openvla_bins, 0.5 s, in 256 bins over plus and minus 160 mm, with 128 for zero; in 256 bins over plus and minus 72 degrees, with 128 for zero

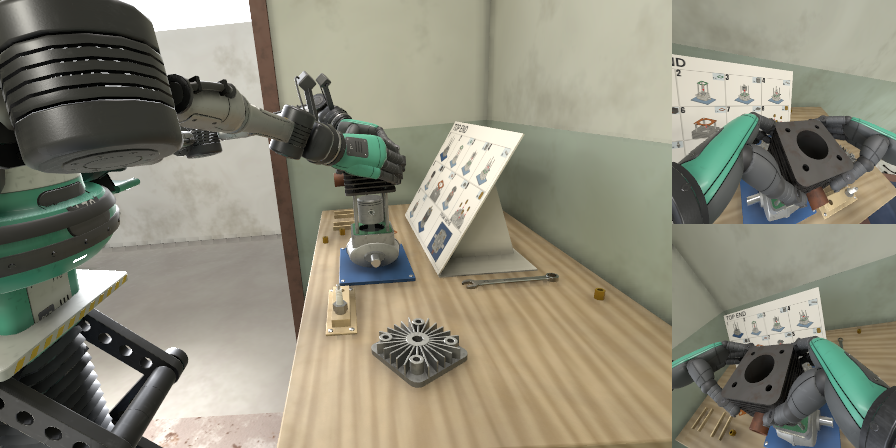R 61 -112 746, 11 23 97, 99 -8 -10, 96, tips 13 -7 124, 19 104 122, 2 104 125, -14 102 122, -28 101 104. L 69 -133 810, 1 83 -56, -99 7 10, 96, tips 14 12 123, 20 -103 125, 3 -97 126, -13 -94 122, -28 -97 106. Base. Camera 347, -9 -95 -30

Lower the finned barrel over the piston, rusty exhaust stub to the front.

130 147 134 128 128 128 216 128 128 128 128 128 128 128 128 128 128 128 128 128 128 128 130 147 135 128 128 128 220 128 128 128 128 128 128 128 128 128 128 128 128 128 128 128 128 128 128
